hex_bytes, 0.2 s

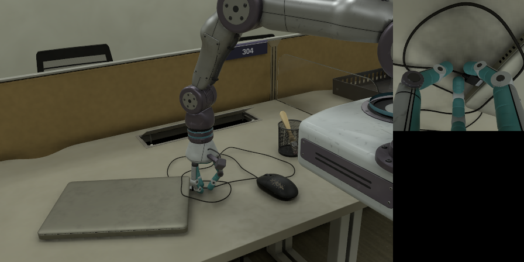R -13 486 818, 0 100 0, -100 0 3, 15, tips 0 -15 123, 12 7 123, -12 7 123. Camera 500, -2 38 92, 100 6 0

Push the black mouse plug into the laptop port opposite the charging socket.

7FB6BC7F78048017E3D5A8008008008008008007F180C808
